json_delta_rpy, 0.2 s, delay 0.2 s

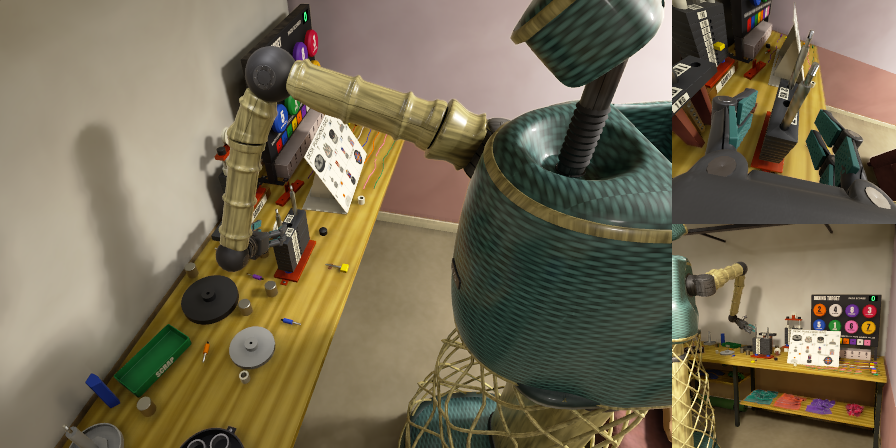R 649 -441 243, -30 -84 -45, -94 33 0, 76. Base. Camera 407 550 1194, 3 -72 -69, -100 3 -7

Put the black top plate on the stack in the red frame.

{"arm": {"position": {"x": 34.5, "y": -21.3, "z": 0.7}}}
